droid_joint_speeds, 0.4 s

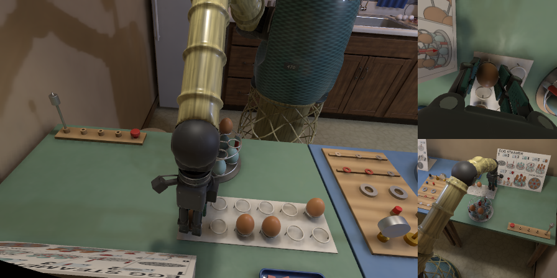R joints 121 0 17 70 -19 -53 98, 917 -79 42, 0 0 -100, -97 -22 0, 41. Torso joints 534. Base. Camera 1211 59 541, -73 -28 -62, -41 91 6

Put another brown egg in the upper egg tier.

[0.11, 0.05, 0.06, 0.07, -0.06, -0.06, -0.04, 0.65, 0.001, 0.000, 0.000, 0.000]
